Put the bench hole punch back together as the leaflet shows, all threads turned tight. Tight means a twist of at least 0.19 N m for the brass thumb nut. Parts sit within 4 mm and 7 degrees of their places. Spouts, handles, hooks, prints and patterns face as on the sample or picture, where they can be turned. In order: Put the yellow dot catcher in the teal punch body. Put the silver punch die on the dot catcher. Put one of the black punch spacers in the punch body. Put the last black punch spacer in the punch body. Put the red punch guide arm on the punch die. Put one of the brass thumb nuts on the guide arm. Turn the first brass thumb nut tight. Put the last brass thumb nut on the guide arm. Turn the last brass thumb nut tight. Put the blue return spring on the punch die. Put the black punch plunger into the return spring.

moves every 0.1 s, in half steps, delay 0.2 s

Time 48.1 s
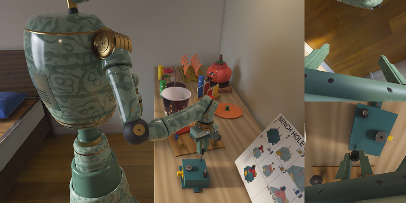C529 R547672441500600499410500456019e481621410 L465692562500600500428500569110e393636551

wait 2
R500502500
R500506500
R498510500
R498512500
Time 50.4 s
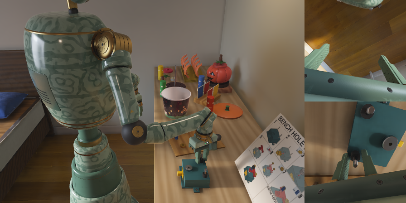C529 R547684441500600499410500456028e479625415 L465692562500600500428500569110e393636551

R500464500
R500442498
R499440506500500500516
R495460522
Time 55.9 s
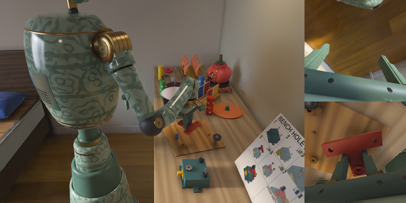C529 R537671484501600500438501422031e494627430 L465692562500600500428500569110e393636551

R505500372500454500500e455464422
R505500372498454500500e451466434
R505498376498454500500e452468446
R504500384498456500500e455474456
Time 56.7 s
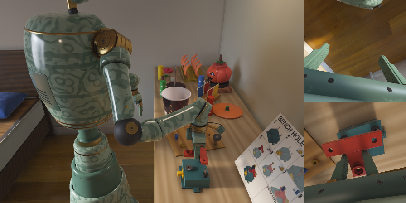C529 R539671434500600500496500400031e476614401 L465692562500600500428500569110e393636551

hold
R500502502
hold
hold
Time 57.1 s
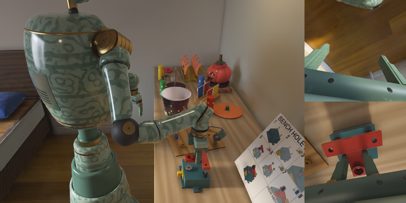C529 R540673430500600500500500400031e474614400 L465692562500600500428500569110e393636551

R498500500498500498500
R498502500
R498506500
R500510500
R500512500
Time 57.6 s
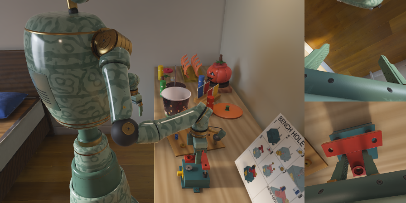C529 R539673430501600499500499400031e473614401 L465692562500600500428500569110e393636551

R500516500
R500522500
R500526502e492516515
R500522500
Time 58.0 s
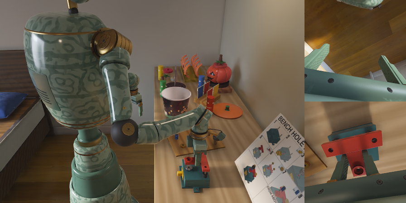C529 R539676430501600499500499400031e473615402 L465692562500600500428500569110e393636551

R500514500
R500506500
hold
hold
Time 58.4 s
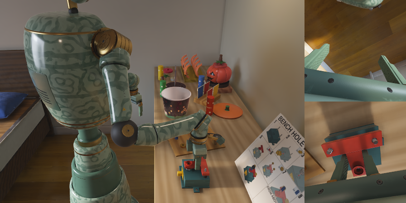C529 R540681430501600499500499400031e472618404 L465692562500600500428500569110e393636551

R498500500500500500510
R498500500500500500509
hold
hold
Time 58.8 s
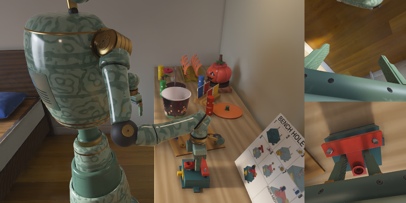C529 R540681430501600499500499400041e472618404 L465692562500600500428500569110e393636551

R500492500
R500478500
R500470502
R499466506
R494474530500496500500
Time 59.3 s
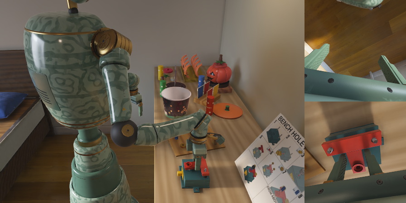C529 R539680430501600499500499400040e472617403 L465692562500600500428500569110e393636551

R489488563500488500500e515508512
R483498597500482500500e523520525
R480500616500480500500e536524534
R479508628500478502500e543528547
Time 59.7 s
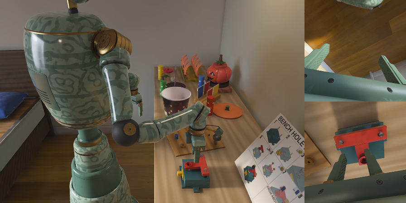C529 R538674437501600499504499400040e474616403 L465692562500600500428500569110e393636551

R476522632502478502500e539536563
R478538618502480500500e526540570
R483552593502484500500e510538566
R489550561502488500500e500528550
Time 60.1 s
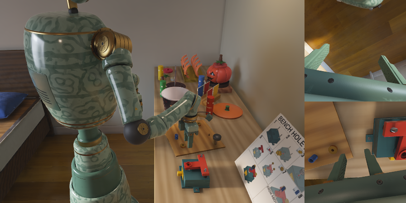C529 R534677463500600499519499402040e482622413 L465692562500600500428500569110e393636551

R493534527
R495518507
hold
hold
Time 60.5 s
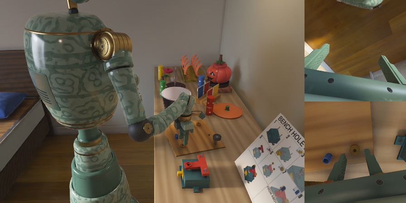C529 R531687477500600499528499404040e484628423 L465692562500600500428500569110e393636551

R500500500
hold
R500502500
R500506500
R500516500
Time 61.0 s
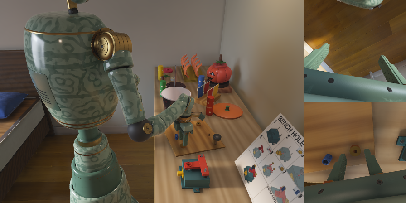C529 R531687477501600500528500404040e483628423 L465692562500600500428500569110e393636551

R500528500
R498530500
R498522500
R500512500
